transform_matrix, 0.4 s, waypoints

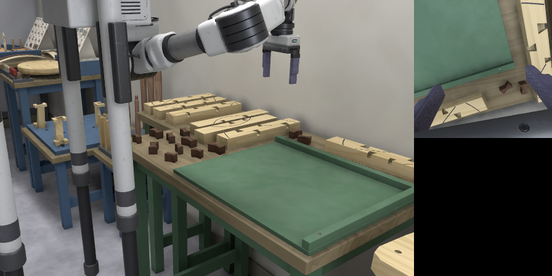R 626 -154 254, 0 0 -100, 10 99 0, 110. Base. Camera -272 -1023 485, 56 76 -33, 81 -59 0
matrix: -0.995 0.104 0.000 0.626 0.104 0.995 -0.002 -0.154 0.000 -0.002 -1.000 0.254; gripper: 0.110
base: 0.000 0.000 0.000

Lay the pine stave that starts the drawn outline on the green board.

matrix: -0.789 0.615 -0.002 0.635 0.615 0.789 -0.002 -0.111 0.000 -0.003 -1.000 0.224; gripper: 0.103
